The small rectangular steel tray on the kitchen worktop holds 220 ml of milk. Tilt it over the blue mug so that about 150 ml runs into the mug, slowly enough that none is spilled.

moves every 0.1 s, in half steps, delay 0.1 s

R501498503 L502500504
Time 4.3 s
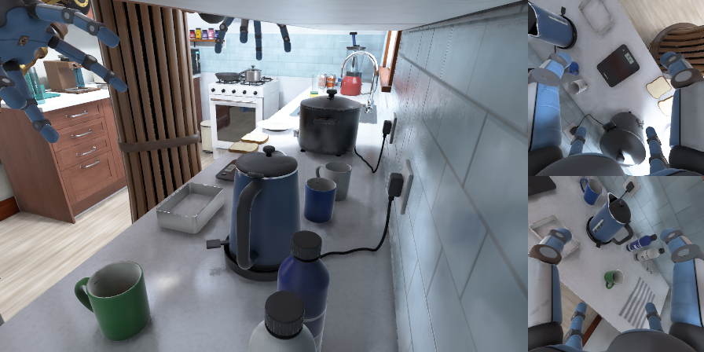C525 R424518376571568482481494402195t500390679i609500679m500609679r391500679e316538442 L493505500499596474402503517195t500610679i610500679m500390679r390500679e397446486

R502500504500498500500t500506500i494500500m500494500r506500500
R503504507500496500500t500512500i489500500m500489500r511500500
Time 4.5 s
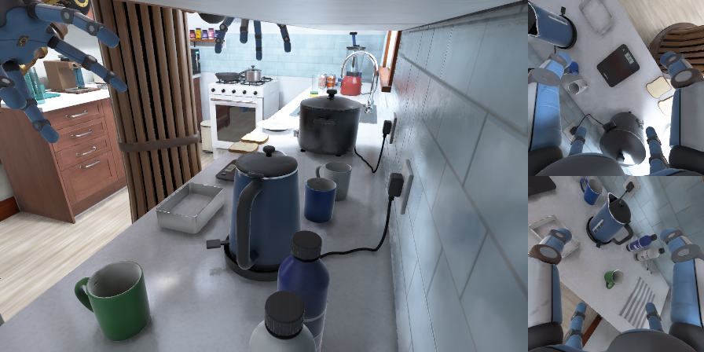C525 R424518376571568482481494402195t500392679i608500679m500608679r392500679e316538442 L493505500499597474402504517195t500610679i610500679m500390679r390500679e397447486

R509512511499488502500t500511500i489500500m500489500r511500500 L501498503
R513524516501478503500t500509500i489500500m500489500r511500500
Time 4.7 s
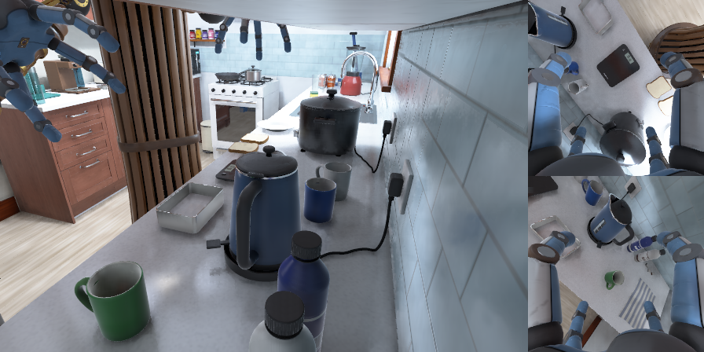C525 R425520377572568485485494401178t500401679i599500679m500599679r401500679e316538442 L493505500499597474402504517195t500610679i610500679m500390679r390500679e397447486

R518536519503470502500t500506500i489500500m500489500r511500500
R521540523503466502500t500505500i489500500m500489500r511500500
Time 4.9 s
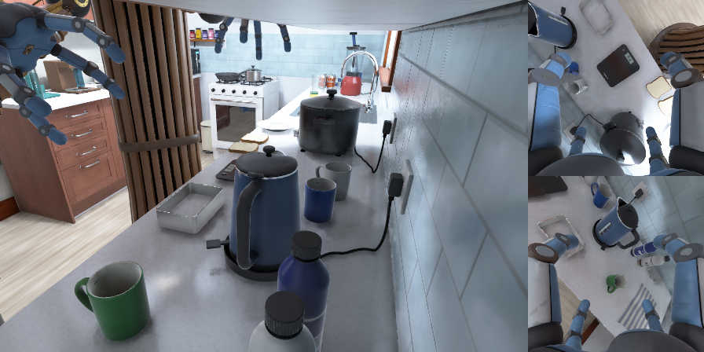C525 R427524379572569494496495400168t500406679i593500679m500593679r407500679e317539441 L493505500499596474402504517195t500610679i610500679m500390679r390500679e397447486

R524542525501464503500t500505500i489500500m500489500r511500500
R524542525501464503500t500507500i489500500m500489500r511500500
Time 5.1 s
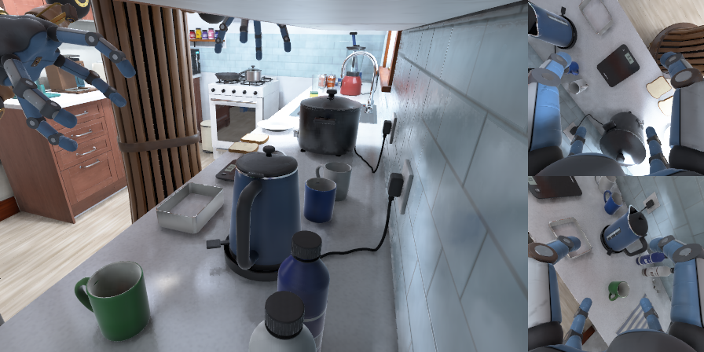C525 R429529381572570504510495401158t500409679i586500679m500586679r414500679e319539441 L493505500499597474402504517195t500610679i610500679m500390679r390500679e397447486

R523542523501466503500t500508500i489500500m500489500r511500500
R523542523501466506500t500508500i489500500m500489500r511500500e521484483
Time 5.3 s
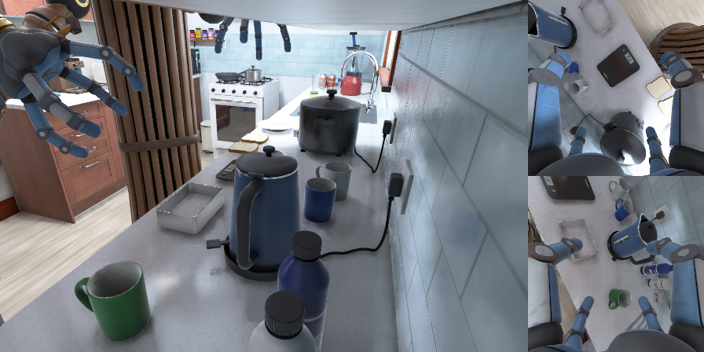C525 R432534384570570514523495403146t500414679i579500679m500579679r421500679e322538440 L493505500499597474402504517195t500610679i610500679m500390679r390500679e397447486

R522544524501464506500t500508500i496500500m500496500r504500500e523480479
R524542525499464504500t500509500i496500500m500496500r504500500e529482481
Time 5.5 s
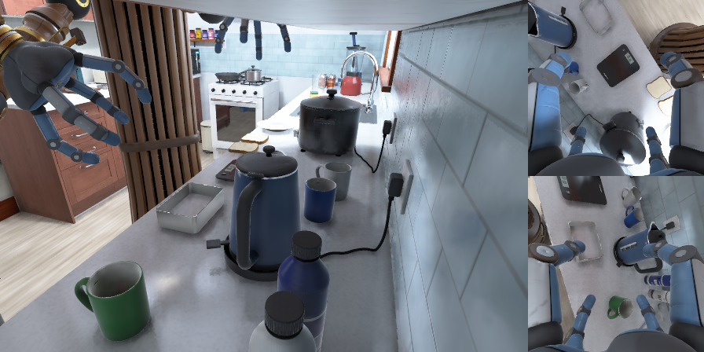C525 R434539387566571523536496407136t500419679i574500679m500574679r426500679e324536438 L493505500499596474402504517195t500610679i610500679m500390679r390500679e396447486

R524544525499464504500t500509500e534484482
R525542524499466504500t500500499i494500499m500494499r506500499e537482481
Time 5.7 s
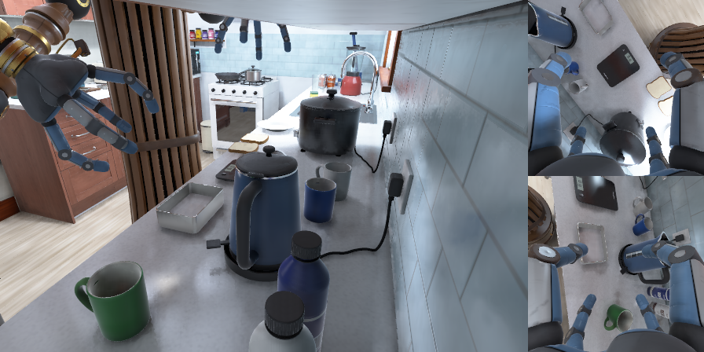C525 R436544389561572532549497413129t500425679i573500679m500573679r427500679e327535436 L493505500499597474402504517195t500610679i610500679m500390679r390500679e396447486

R525542524499466504500t500509499i481500498m500481498r519500498
R524542525499464504500t500501500i498500500m500498500r502500500
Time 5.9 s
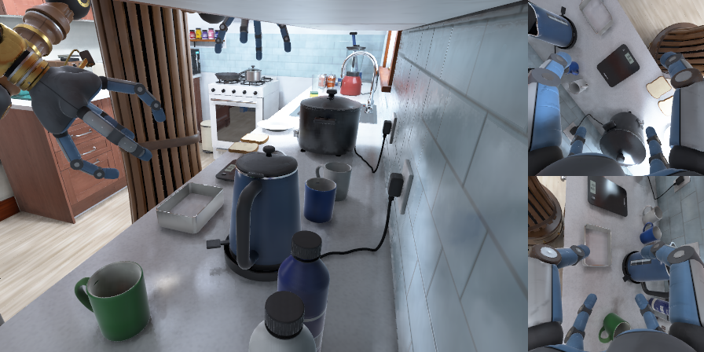C525 R439549392556573540560497420122t500426679i567500678m500567678r433500678e331533435 L493505500499596474402504517195t500610679i610500679m500390679r390500679e396447486

R524542525499464504500t500503500i505500500m500505500r495500500
R524542525498466503500i510500501m500510501r490500501
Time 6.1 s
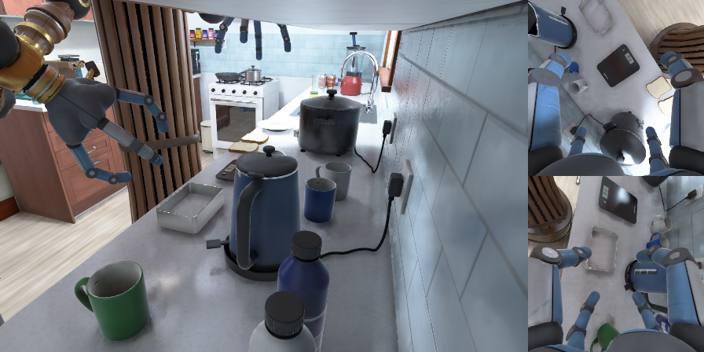C525 R441554395549574547571498430119t500428679i567500679m500567679r433500679e336531433 L493505500499597474402504517195t500610679i610500679m500390679r390500679e396447486

R524544525498466503500
R524542525497466505500e548468479
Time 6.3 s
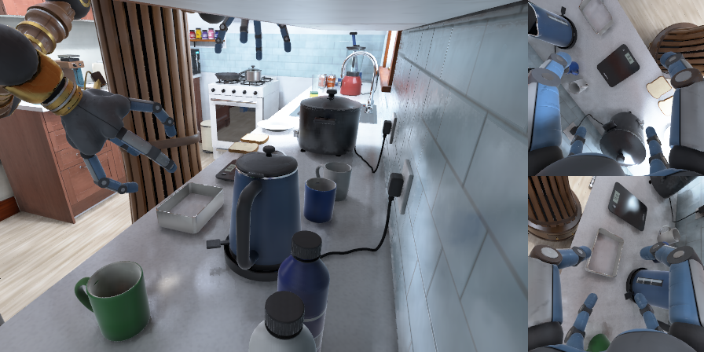C525 R443559397542574553580498440123t500429679i571500679m500571679r429500679e341530432 L493505500499597474402504517195t500610679i610500679m500390679r390500679e396447486

R526540527497466505500e543458476
R523540523498468503500e548462479
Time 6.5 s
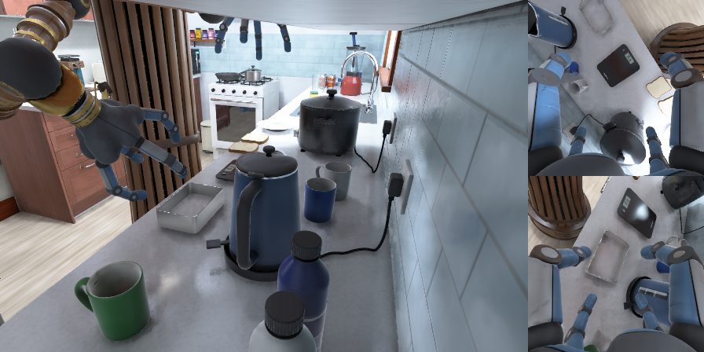C525 R446564400533575557587499451123t500429679i571500679m500571679r429500679e345526429 L493505500499597474402504517195t500610679i610500679m500390679r390500679e396447486

R518534519498472503500
R515526517496478502500
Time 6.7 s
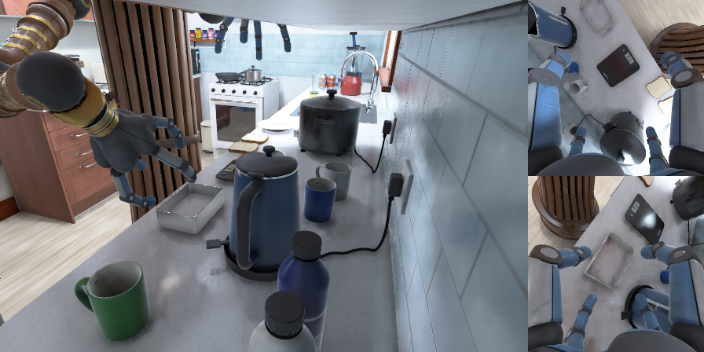C525 R447568402526576560592500461123t500429679i571500679m500571679r429500679e350523428 L493505500499596474402504517195t500610679i610500679m500390679r390500679e396447486

R512516515497486501500
R506508509497492501500
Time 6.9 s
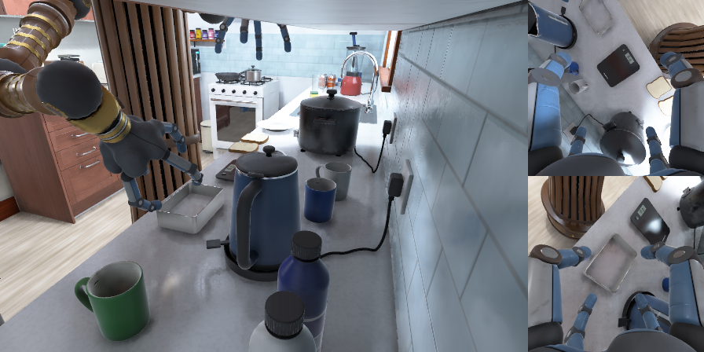C525 R449570403522576561594500467123t500429679i571500679m500571679r429500679e353523428 L493505500499597474402504517195t500610679i610500679m500390679r390500679e396447486

hold
hold
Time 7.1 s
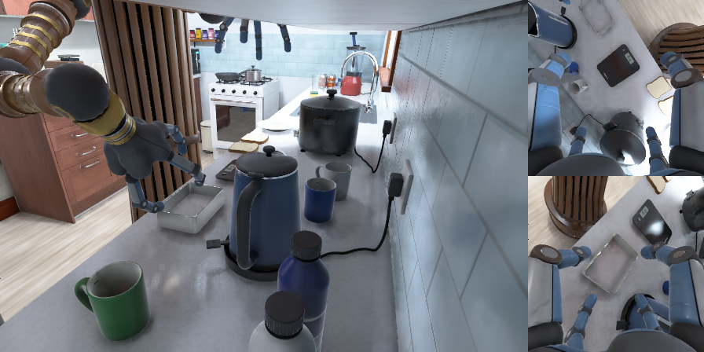C525 R449571404521577561595500468123t500429679i571500679m500571679r429500679e354522428 L493505500499596474402504517195t500610679i610500679m500390679r390500679e396447486

hold
hold
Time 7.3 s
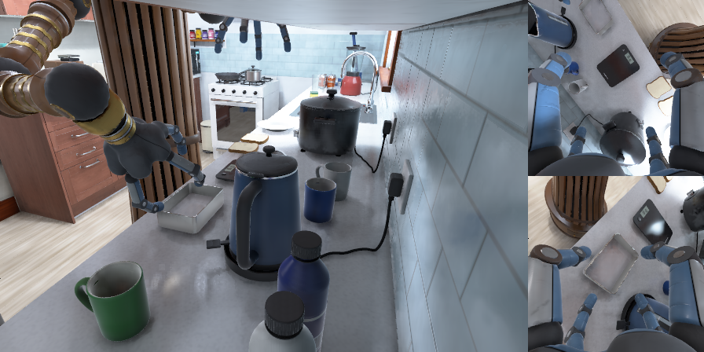C525 R449571403521577561595500468123t500429679i571500679m500571679r429500679e354522428 L493505500499597474402504517195t500610679i610500679m500390679r390500679e396447486

R501498506
R503496507
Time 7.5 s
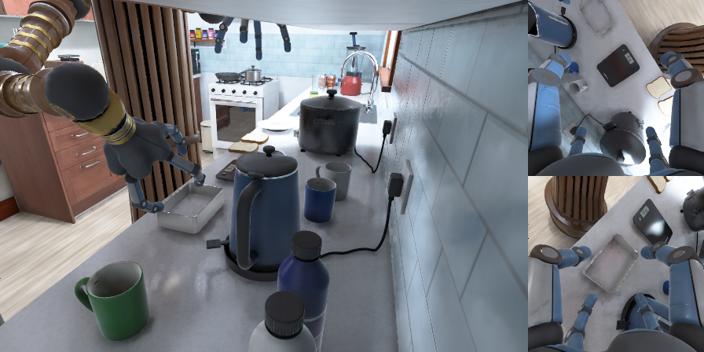C525 R449571404521577561595500468123t500429679i571500679m500571679r429500679e354522428 L493505500499597474402503517195t500610679i610500679m500390679r390500679e396447486

hold
hold
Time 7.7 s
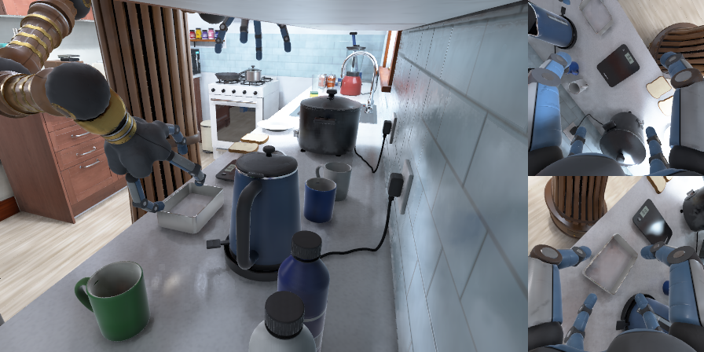C525 R449570404521577561595500468123t500429679i571500679m500571679r429500679e354522428 L493505500499597474402503517195t500610679i610500679m500390679r390500679e396447486

hold
R502500504496500502500
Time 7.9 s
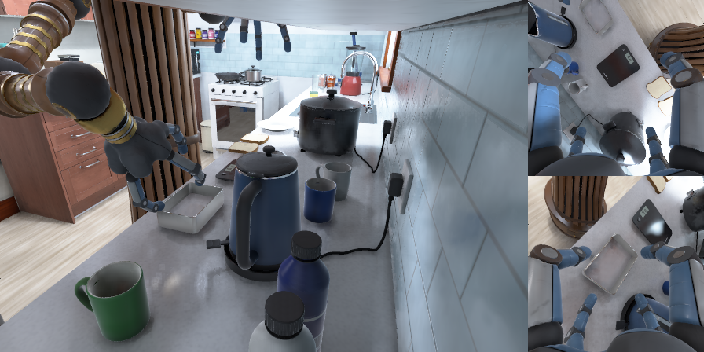C525 R449570404521577561595500468123t500429679i571500679m500571679r429500679e354522428 L493505500499597474402503517195t500610679i610500679m500390679r390500679e396447486

R504502505489500505500
R506508506484500506500
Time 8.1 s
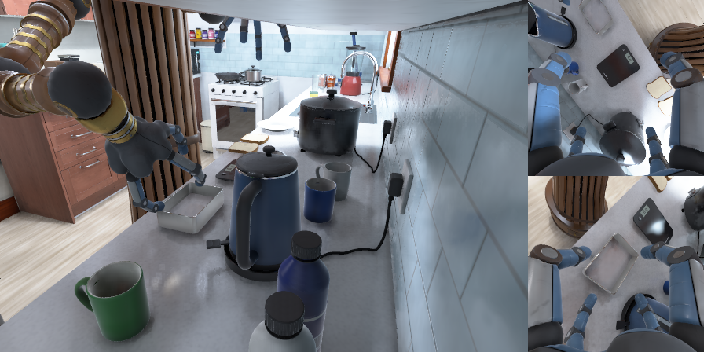C525 R449571404519579558595500468123t500429679i571500679m500571679r429500679e354522428 L493505500499597474402503517195t500610679i610500679m500390679r390500679e396447486

R507516507478500507500
R511522509476500508500
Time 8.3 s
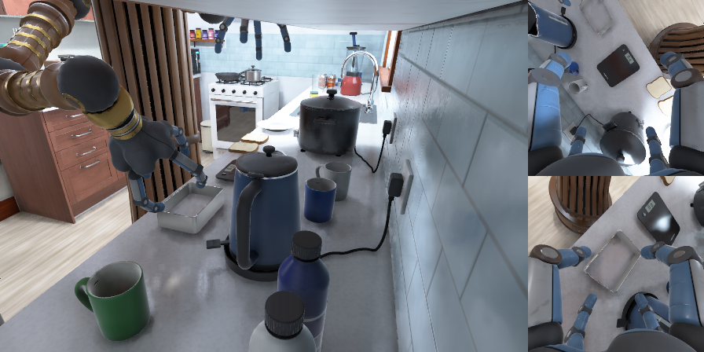C525 R450573404517584552595500468123t500429679i572500679m500571679r429500679e353523428 L493505500499597474402503517195t500610679i610500679m500390679r390500679e396447486

R511526512476500508500
R511540519478500507500
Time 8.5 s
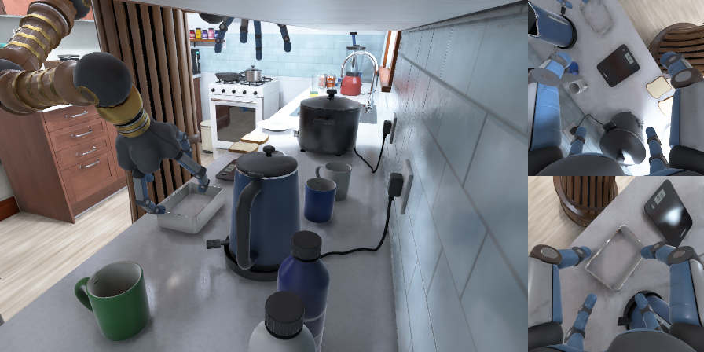C525 R451576405515589544595500468123t500429679i572500679m500571679r428500679e352524428 L493505500499597474402503517195t500610679i610500679m500390679r390500679e396447486

R511552524481500507500e502514508
R512558525e505518511
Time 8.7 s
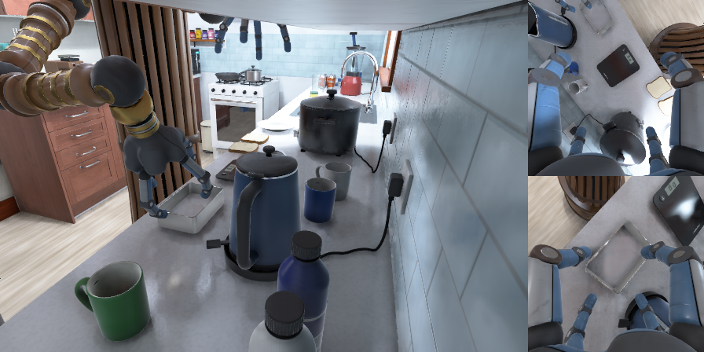C525 R452582407512592537595500468123t500429679i572500679m500572679r428500679e351526429 L493505500499597474402503517195t500610679i610500679m500390679r390500679e396447486

R509556523
R506548521
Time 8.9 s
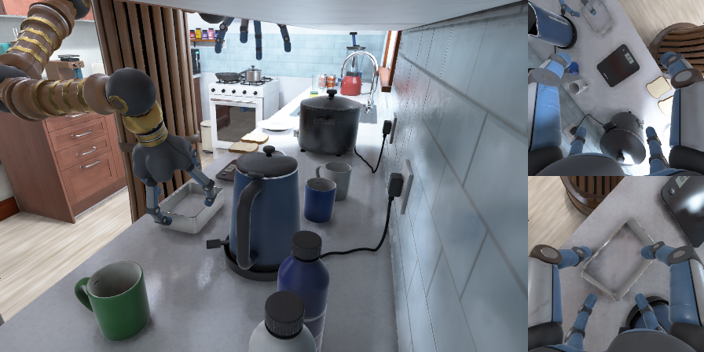C525 R453589409512592536595500468123t500429679i572500679m500572679r428500679e352528431 L493505500499597474402503517195t500610679i610500679m500390679r390500679e396447486

R505534518
R504520512
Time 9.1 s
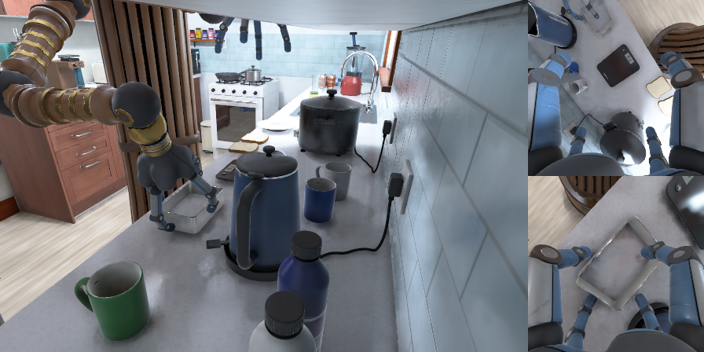C525 R454593410512592536595500468123t500429679i572500679m500572679r428500679e352531432 L493505500499597474402503517195t500610679i610500679m500390679r390500679e396447486

R502508508
hold
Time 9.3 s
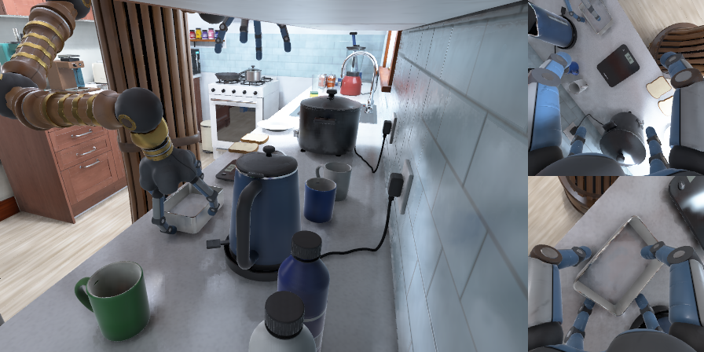C525 R454594411512592536595500468123t500429679i572500679m500572679r428500679e352531433 L493505500499597474402504517195t500610679i610500679m500390679r390500679e396447486

hold
hold
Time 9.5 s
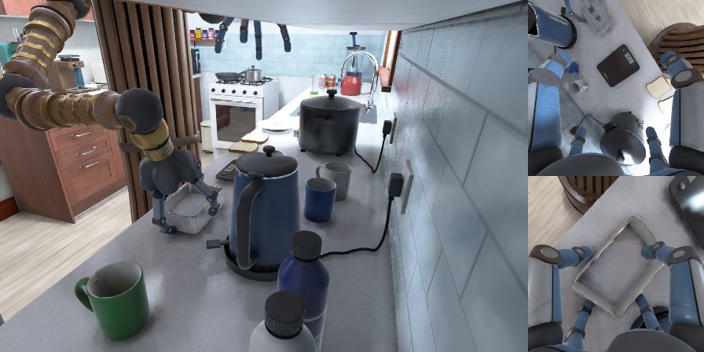C525 R454594411512592536595500468123t500429679i572500679m500572679r428500679e352531433 L493505500499596474402503517195t500610679i610500679m500390679r390500679e396447486

Rt500506500i494500500m500494500r506500500
Rt500511500i489500500m500489500r511500500
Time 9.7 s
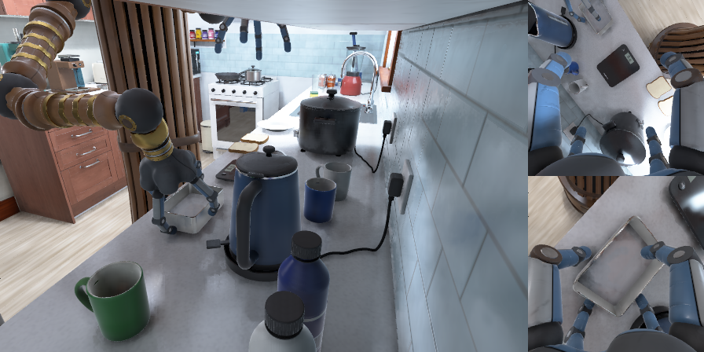C525 R454594411512592536595500468121t500430679i571500679m500571679r429500679e352531433 L493505500499597474402503517195t500610679i610500679m500390679r390500679e396447486

Rt500512500i488500500m500488500r512500500
Rt500511500i488500500m500488500r498500500
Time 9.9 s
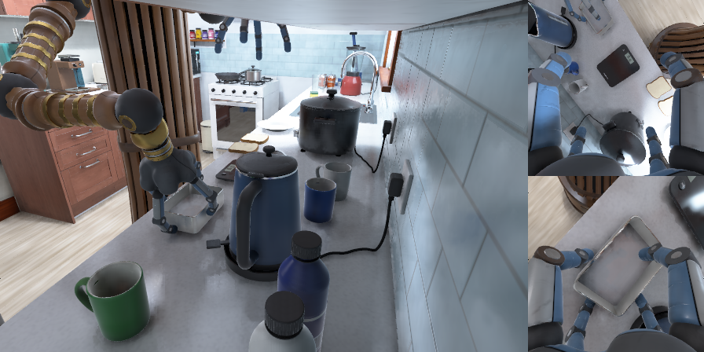C525 R454594411512592536595500468109t500437679i563500679m500565679r434500679e352531433 L493505500499597474402503517195t500610679i610500679m500390679r390500679e396447486

Rt500507499i490500498m499488498r511500498
Rt500516496i480500494m499475493r525500494
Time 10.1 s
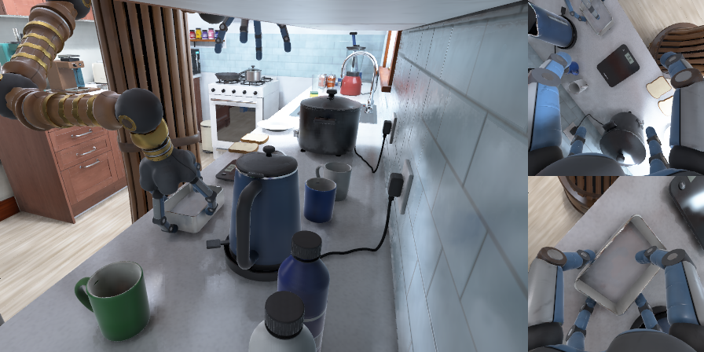C525 R454594411512592536595500468107t500437679i556500679m500564680r434500679e352531433 L493505500499597474402504517195t500610679i610500679m500390679r390500679e396447486

Rt500524493i472500490m499463489r537500490
Ri478500492m498464489r533500491
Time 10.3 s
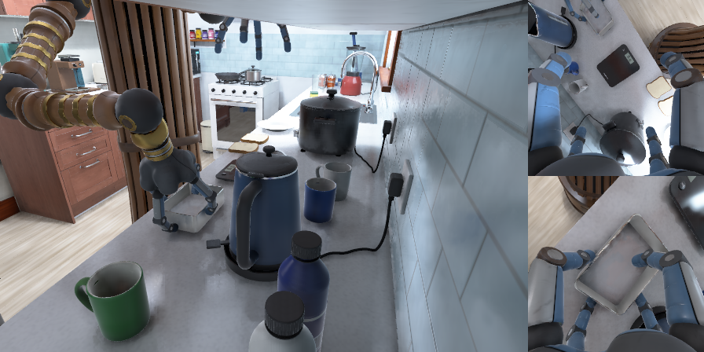C525 R454594411512592536595500468106t500438679i542500674m504563679r439501678e352531433 L493505500499597474402503517195t500610679i610500679m500390679r390500679e396447486

R501494503i489500497m494465490r530499492
R501488503t500524493i499500500m490465489r528497492
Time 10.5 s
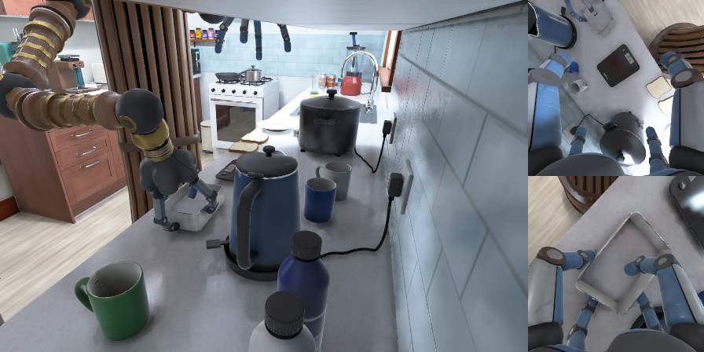C525 R454594411512592536595500468105t500438679i531500670m506563679r440502678e352531433 L493505500499597474402503517195t500610679i610500679m500390679r390500679e396447486

R501480503i502500501
R501472503
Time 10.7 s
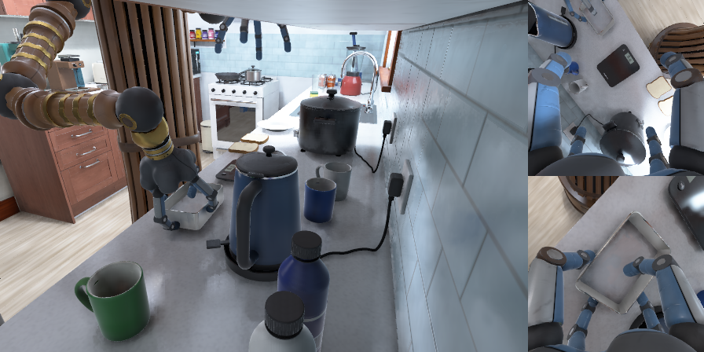C525 R454593411512593536595500468105t500438679i532500671m506562679r440502678e352531432 L493505500499597474402503517195t500610679i610500679m500390679r390500679e396447486

R501464503m489466490
R501458503
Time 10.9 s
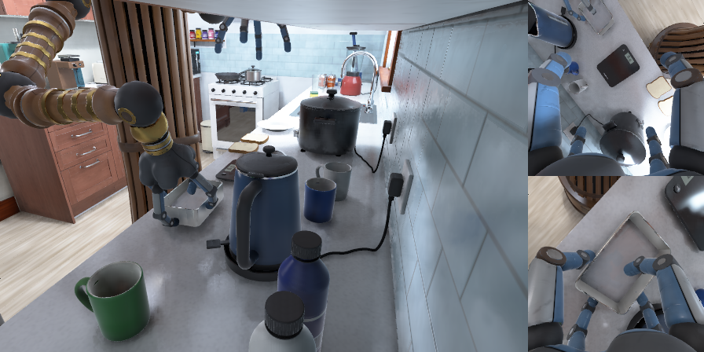C525 R454589411512593536595500468105t500438679i532500671m506562679r440501678e352530432 L493505500499597474402503517195t500610679i610500679m500390679r390500679e396447486

R501458503m488466489r528496492
R501462503e503478488
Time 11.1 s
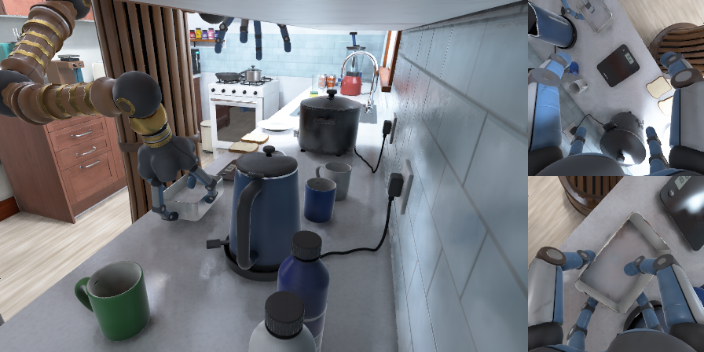C525 R454585411512593536595500468105t500438679i533500671m505562679r440501678e351529431 L493505500499597474402503517195t500610679i610500679m500390679r390500679e396447486

R501470503
R501478503
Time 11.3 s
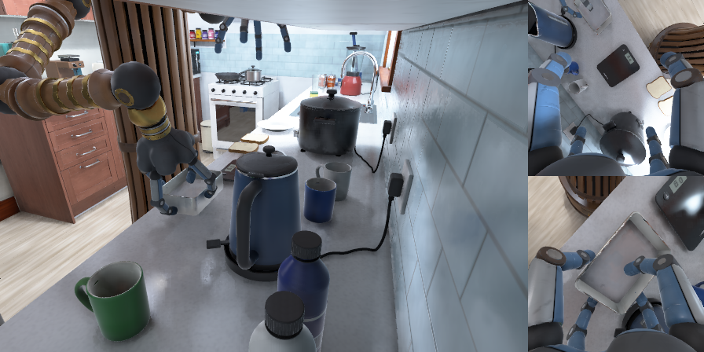C525 R454582411512593536595500468105t500437679i533500671m504562679r439500678e351527430 L493505500499597474402503517195t500610679i610500679m500390679r390500679e396447486

R501486503
hold
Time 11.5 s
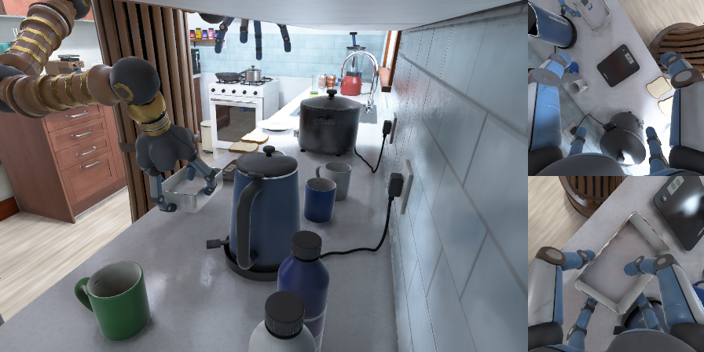C525 R454581411512593536595500468105t500437679i533500671m504562678r439500678e351526430 L493505500499597474402503517195t500610679i610500679m500390679r390500679e396447486

Rm488466490
R501496503
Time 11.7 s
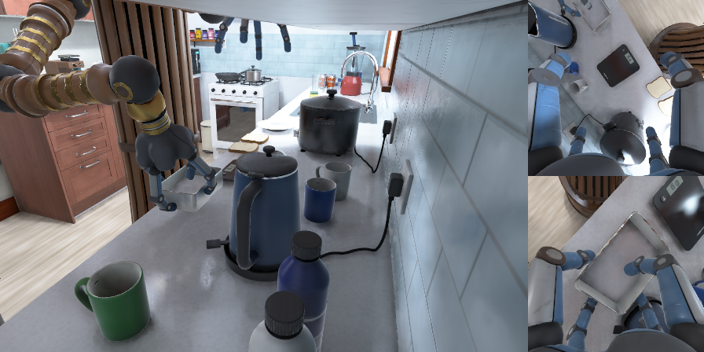C525 R454581411512593536595500468105t500437679i533500671m504562679r439500678e351526430 L493505500499597474402503517195t500610679i610500679m500390679r390500679e396447486

hold
hold
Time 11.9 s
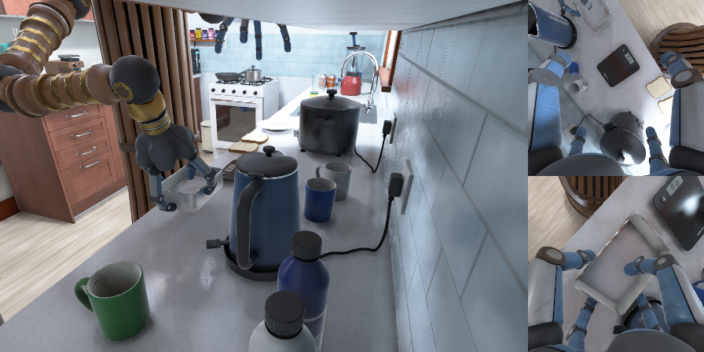C525 R454581411512593536595500468105t500437679i533500671m503562679r439500678e351526430 L493505500499597474402503517195t500610679i610500679m500390679r390500679e396447486

R502494504
R507494504500502500500
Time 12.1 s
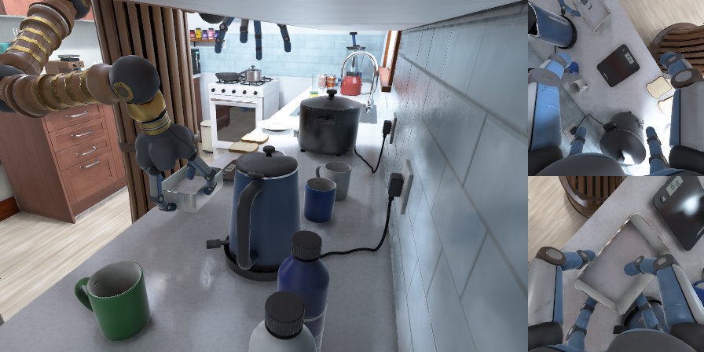C525 R454580411512593536595500468105t500437679i533500671m503562679r439500678e351526430 L493505500499597474402503517195t500610679i610500679m500390679r390500679e396447486

R512492508
R519488510500506500500
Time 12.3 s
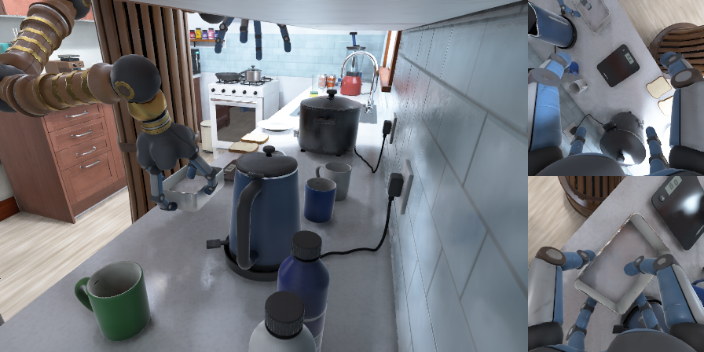C525 R455580412512593536594500467105t500437679i533500671m503562679r439500678e352526430 L493505500499597474402504517195t500610679i610500679m500390679r390500679e396447486

R531482515500510500500
R541478522500516500500
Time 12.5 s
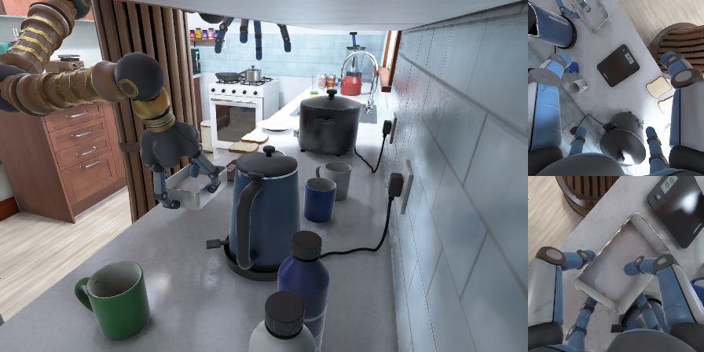C525 R458579413514593535593500463105t500437679i533500671m503562679r439500678e354526430 L493505500499597474402504517195t500610679i610500679m500390679r390500679e396447486

R547474527500522500500t501525493m488466489r529496492
R552474530500526500500
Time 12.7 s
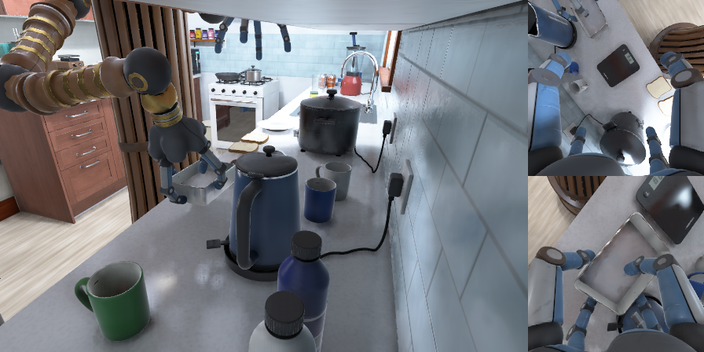C525 R463576415516593534590501456105t500437679i533500671m502562679r439500678e356526430 L493505500499597474402503517195t500610679i610500679m500390679r390500679e396447486

R554474534498530499500e525498502
R553474533498532499500
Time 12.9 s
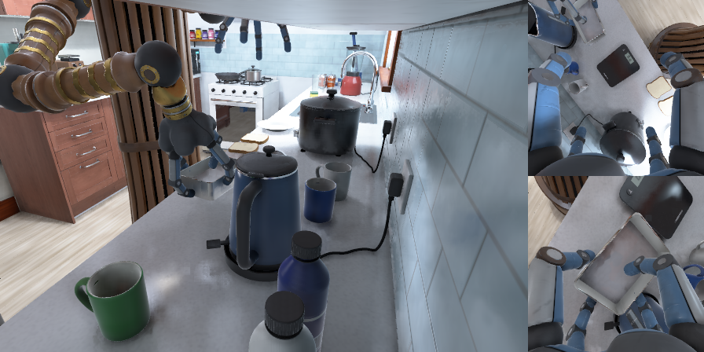C525 R470574418520593531584500446105t500437679i533500671m501562679r438499678e359526431 L493505500499597474402503517195t500610679i610500679m500390679r390500679e396447486

R550474533500532500500
R550478533500532500500
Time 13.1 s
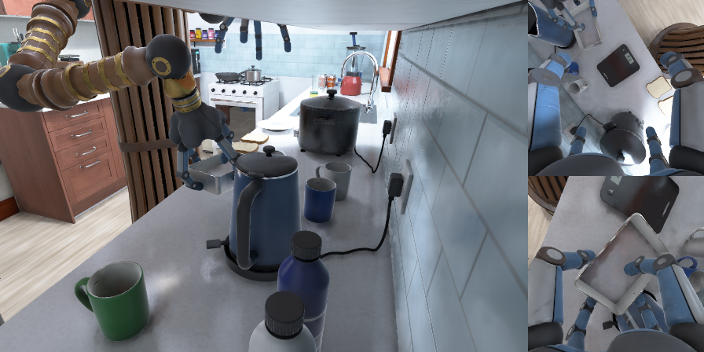C525 R475571422523593528577501436105t500437679i533500671m501562679r438499678e361527431 L493505500499597474402504517195t500610679i610500679m500390679r390500679e396447486

R549480535500532500500
R548482532498532499500
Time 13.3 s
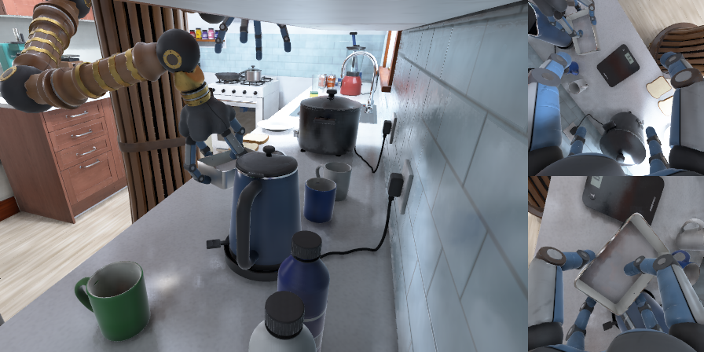C525 R481570425526593525568501427105t500437679i533500671m501562679r438499678e364527432 L493505500499597474402504517195t500610679i610500679m500390679r390500679e396447486

R549482530499532497500e526500505
R548484529501532498500
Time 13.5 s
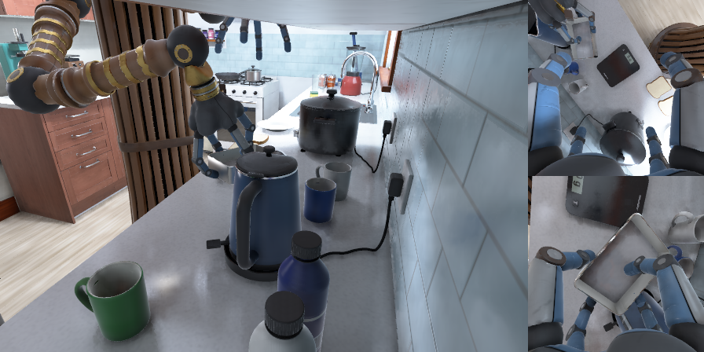C525 R486568428529593521558500419105t500437679i533500671m501562679r438499678e367527433 L493505500499597474402503517195t500610679i610500679m500390679r390500679e396447486

R549484528504532498500
R551484524504532498500
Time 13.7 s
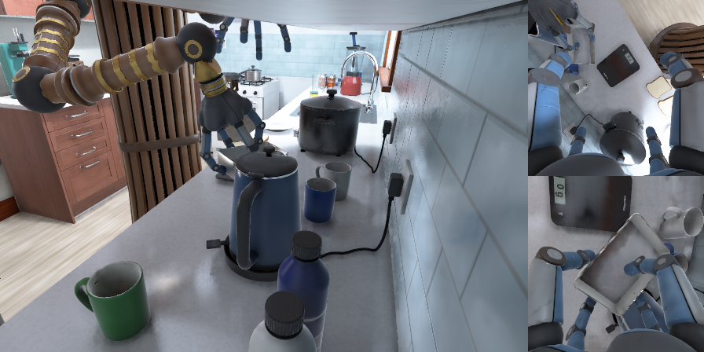C525 R492567431531593518548501412105t500437679i533500671m501562679r438499678e370528434 L493505500499597474402504517195t500610679i610500679m500390679r390500679e396447486

R551486522505532496500t501525493m491466490r530498492
R553486518506532494500
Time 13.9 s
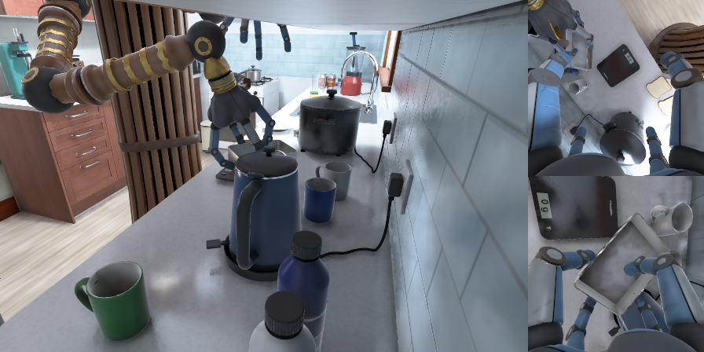C525 R498565432534593516537503407105t500437679i533500671m501562679r438499678e374528435 L493505500499597474402503517195t500610679i610500679m500390679r390500679e396447486

R554486517509532494500
R556486513510530492500e533498512
